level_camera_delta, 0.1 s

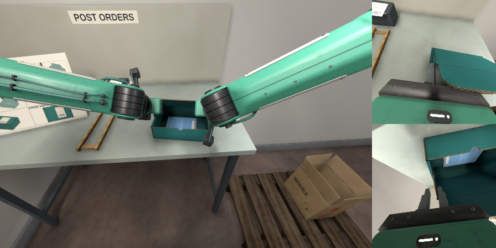R 89 317 437, 6 62 79, -100 0 7, 20. L -124 329 469, 8 63 78, 100 -1 -10, 2. Base. Head 1 41. Camera 466, 0 66 75, 100 0 0

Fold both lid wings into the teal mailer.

R514479487495490495500 L500500500500500499498 B500500500
